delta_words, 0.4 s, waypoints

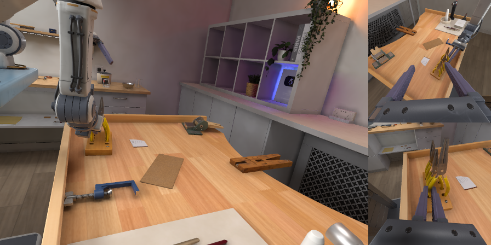R -261 249 646, -19 52 84, 98 12 16, 9. L -314 34 836, 64 63 -45, -54 -5 -84, 80. Camera 321, 4 27 96, 99 -14 0

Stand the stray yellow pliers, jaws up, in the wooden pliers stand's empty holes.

R left 2 down 2 away 5 tipaway 0 close 9 L right 0
